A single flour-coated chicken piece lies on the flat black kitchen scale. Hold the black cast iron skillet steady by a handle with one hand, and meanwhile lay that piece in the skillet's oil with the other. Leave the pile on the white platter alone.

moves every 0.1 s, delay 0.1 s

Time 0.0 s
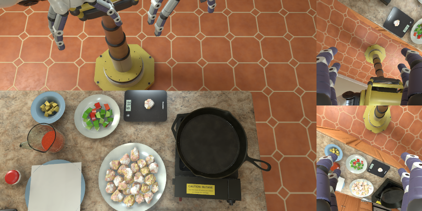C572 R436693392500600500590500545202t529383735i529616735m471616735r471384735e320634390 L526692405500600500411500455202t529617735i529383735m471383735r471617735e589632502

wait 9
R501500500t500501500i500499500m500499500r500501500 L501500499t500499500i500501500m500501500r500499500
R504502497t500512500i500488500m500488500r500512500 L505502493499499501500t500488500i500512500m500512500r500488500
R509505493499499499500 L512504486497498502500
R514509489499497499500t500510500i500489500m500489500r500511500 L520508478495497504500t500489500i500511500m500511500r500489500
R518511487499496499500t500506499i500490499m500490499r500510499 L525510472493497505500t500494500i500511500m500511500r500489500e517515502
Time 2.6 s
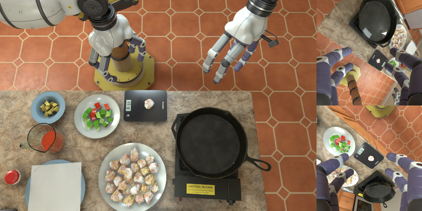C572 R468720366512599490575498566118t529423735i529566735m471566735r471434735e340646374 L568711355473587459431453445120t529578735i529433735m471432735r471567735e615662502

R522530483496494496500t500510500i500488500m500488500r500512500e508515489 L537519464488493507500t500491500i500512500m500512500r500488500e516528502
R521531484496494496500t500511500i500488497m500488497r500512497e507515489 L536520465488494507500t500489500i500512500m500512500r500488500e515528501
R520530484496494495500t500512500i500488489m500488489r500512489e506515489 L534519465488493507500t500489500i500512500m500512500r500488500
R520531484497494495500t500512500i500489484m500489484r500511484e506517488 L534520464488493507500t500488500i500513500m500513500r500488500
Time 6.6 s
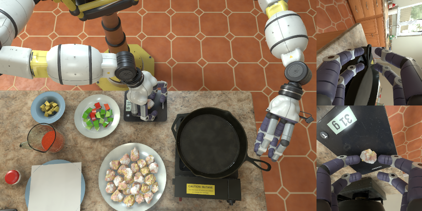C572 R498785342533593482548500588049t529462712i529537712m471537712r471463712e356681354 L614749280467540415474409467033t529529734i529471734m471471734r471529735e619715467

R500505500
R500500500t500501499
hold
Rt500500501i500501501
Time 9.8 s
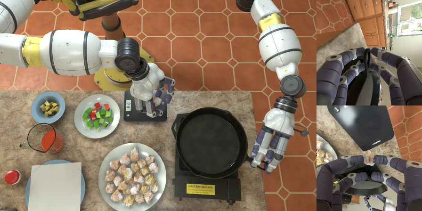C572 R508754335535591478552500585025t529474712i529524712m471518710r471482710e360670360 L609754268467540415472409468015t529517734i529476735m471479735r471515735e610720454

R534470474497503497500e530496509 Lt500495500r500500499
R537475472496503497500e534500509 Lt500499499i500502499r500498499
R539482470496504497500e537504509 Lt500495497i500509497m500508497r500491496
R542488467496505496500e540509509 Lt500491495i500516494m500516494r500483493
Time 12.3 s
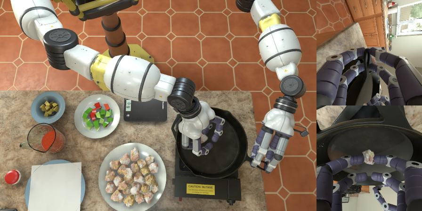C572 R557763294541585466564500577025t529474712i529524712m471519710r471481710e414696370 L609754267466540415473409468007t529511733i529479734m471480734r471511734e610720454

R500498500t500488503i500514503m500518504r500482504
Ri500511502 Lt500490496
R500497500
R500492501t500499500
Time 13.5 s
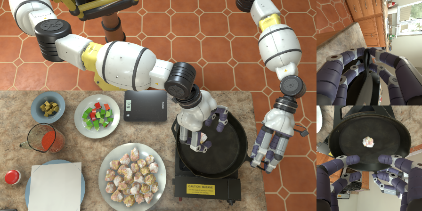C572 R553739297541584465564500577052t529461715i529539715m471539715r471461715e411684372 L609754267466540415473409468007t529511734i529479734m471480734r471511734e610720454

R474464521501500500500e468470496
R474471520e469475495
R477479517e474481496
R483486514
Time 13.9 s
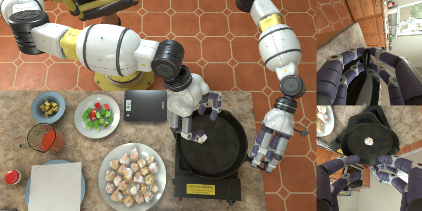C572 R543724306541584464565501576052t529461715i529539715m471539715r471461715e397670371 L609754267466540415473409468007t529511734i529479734m471480734r471511734e610720454

R488492510
R494497505
R498500501
hold
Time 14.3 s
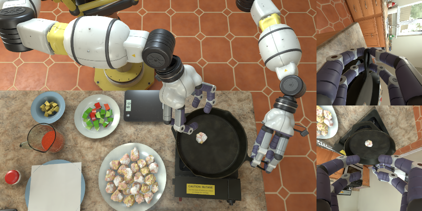C572 R537719310541584465564500577052t529461715i529539715m471539715r471461715e390666370 L609754268467540414473409468007t529511733i529479734m471480734r471511734e610720454

Lm500520492
R500500500t500499504i500506511m500506511r500494511 Lt500493497i500515494m500515494r500485493
Rt500487519i500514520m500514520r500486520 Lt500498499i500505498m500505498r500495498
Lt500501500i500499500m500499500r500501500
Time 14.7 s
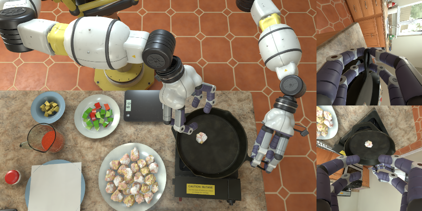C572 R537720310541585466564500577054t529461716i529540717m471540717r471460717e391667370 L609754268467540414473409468007t529511733i529479734m471480734r471511734e610720454

Rm500507509 Lt500503500i500497500m500497500r500503500
Lt500505500i500495500m500495500r500505500
Rt500500501 Lt500521501i500483500m500483500r500522500
Lr500520500
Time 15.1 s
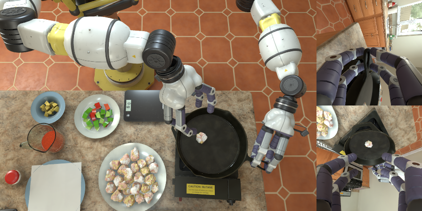C572 R537720310541585466564500577079t529448734i529553734m471553734r471447735e391667370 L609754268467540415473409468013t529514734i529476734m471476734r471514734e610720454

Rt500499500 Lt500514500i500492500m500492500r500514500
R500500500t500499500 Lt500503500i500503500m500502500
hold
hold
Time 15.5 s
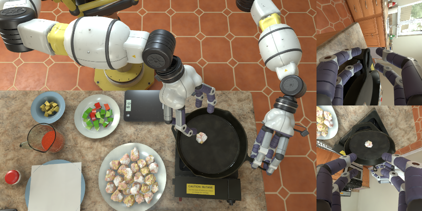C572 R537720310541585466564500577080t529447734i529553735m471553734r471447735e391667370 L609754268467540415473409468044t529533734i529463734m471464734r471533734e610720454

hold
L500500501
L502497505
L505494511
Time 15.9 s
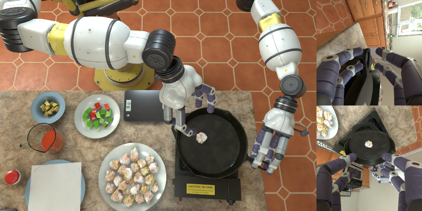C572 R537720310541585466564500577080t529447734i529553735m471553734r471447735e391667370 L609754268467540415473409468040t529532735i529467734m471467734r471533734e610720454

L507490518
L509487524
L510483528
L511479531
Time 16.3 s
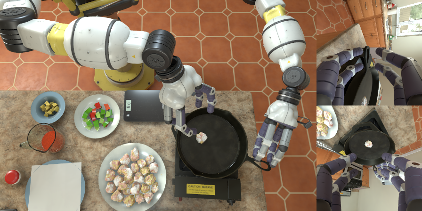C572 R537720310541584466564500577080t529447734i529553735m471553734r471447735e390667370 L612749276467540414473409468040t529532735i529467734m471467734r471533734e616717462

L512475533
L511473532
L510474527e509483524
L508477522
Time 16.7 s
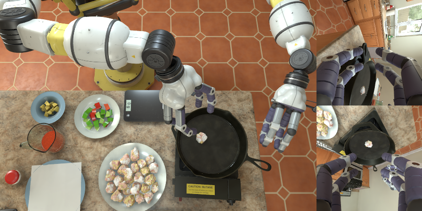C572 R537720310541584466564500577080t529447734i529553735m471553734r471447735e390667370 L617738289468540414473409468040t529532735i529467734m471467734r471533734e623711476

L505483514
L503489509
L502495504
hold
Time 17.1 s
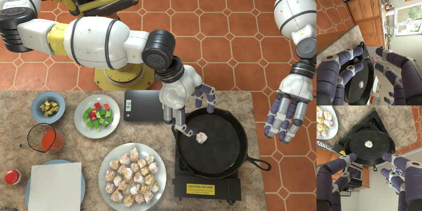C572 R537720310541585466564500577080t529447734i529553735m471553734r471447735e390667370 L620732295467540415473409468040t529532735i529467734m471467734r471533734e626706482

L500499500
hold
hold
hold
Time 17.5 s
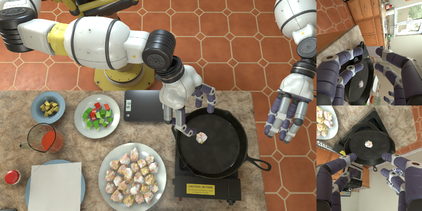C572 R537720310541585466564500577080t529447734i529553735m471553734r471447735e391667370 L620732295467540415473409468040t529532735i529467734m471467734r471533734e626706482

hold
hold
hold
hold
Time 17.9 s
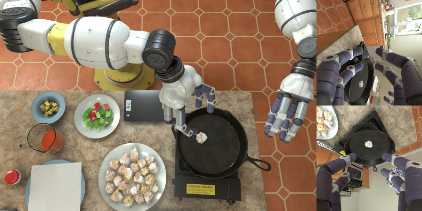C572 R537720310541585466564500577080t529447734i529553735m471553734r471447735e391667370 L620732295467540415473409468040t529532735i529467734m471467734r471533734e626706482

done
